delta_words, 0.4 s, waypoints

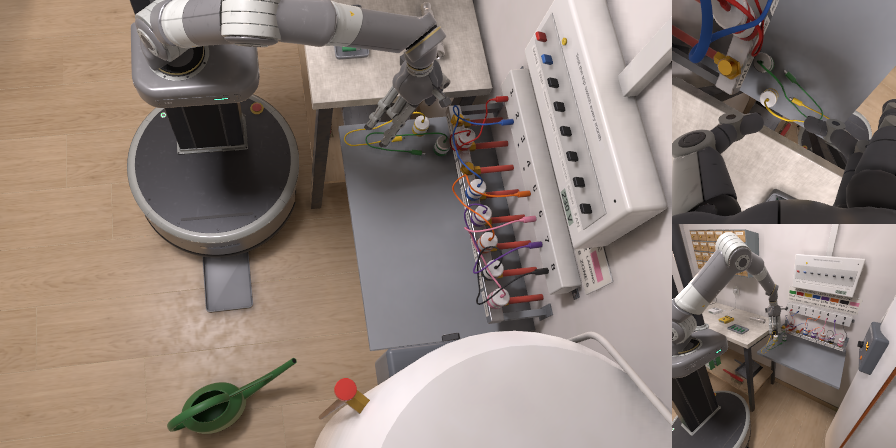R 290 1428 774, 15 99 -8, -81 8 -58, 51, tips 0 -38 160, 30 124 157, 0 36 162, -30 124 157. Base. Camera 1597, 6 95 31, 100 -6 0

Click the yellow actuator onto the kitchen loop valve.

R right 27 down 66 away 29 tipaway 5 cw 4 tipright 1 close 1t500500500i500500500m500500500r500500500 B500500500
